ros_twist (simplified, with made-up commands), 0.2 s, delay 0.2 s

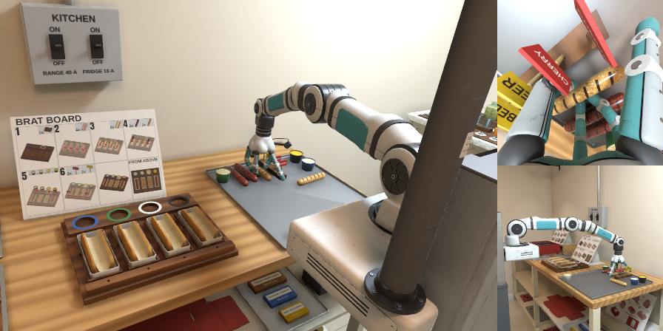R 782 -155 23, 0 0 -100, 0 100 0, 27, tips 0 -21 146, 107 -35 135, 12 18 146, -12 18 146, -106 -35 134. Base. Camera -286 631 688, 74 -51 -44, -53 -84 9

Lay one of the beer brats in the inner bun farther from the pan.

twist: {linear: {x: 0.000, y: 0.000, z: 0.022}, angular: {x: 0.00, y: 0.00, z: 0.00}}
gripper: {position: 0.012}
thumb: {thumb_x: 0.000, thumb_y: 0.000, thumb_z: 0.000}
index: {index_x: 0.000, index_y: 0.000, index_z: 0.000}
middle: {middle_x: 0.000, middle_y: 0.000, middle_z: 0.000}
ring: {ring_x: 0.000, ring_y: 0.000, ring_z: 0.000}
little: {little_x: 0.006, little_y: 0.003, little_z: 0.005}
cmd_vel: {linear: {x: 0.000, y: 0.000}, angular: {z: 0.00}}
